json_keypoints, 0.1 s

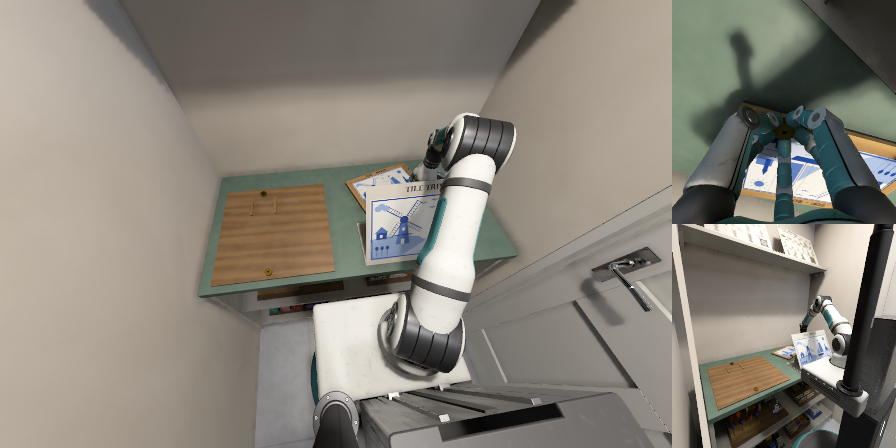R 634 -278 39, 0 0 -100, 33 94 0, 20, tips 0 -16 146, 16 -5 146, 11 15 146, -11 16 146, -18 -6 146. Base. Head -8 56. Camera 14 176 778, 55 -7 -83, -13 -99 0
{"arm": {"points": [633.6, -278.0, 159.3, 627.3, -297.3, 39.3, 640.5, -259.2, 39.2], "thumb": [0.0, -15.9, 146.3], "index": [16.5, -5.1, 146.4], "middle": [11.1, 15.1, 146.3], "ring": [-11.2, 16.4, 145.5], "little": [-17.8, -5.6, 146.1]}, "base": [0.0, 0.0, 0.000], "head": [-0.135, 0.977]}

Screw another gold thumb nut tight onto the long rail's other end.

{"arm": {"points": [633.0, -276.9, 159.2, 623.9, -286.4, 39.2, 642.0, -268.2, 39.2], "thumb": [0.0, -5.0, 140.3], "index": [-0.9, 0.3, 136.1], "middle": [-1.9, 0.1, 136.3], "ring": [-1.1, 3.0, 136.2], "little": [-0.9, -0.2, 136.0]}, "base": [-0.1, 0.0, 0.000], "head": [-0.136, 0.977]}
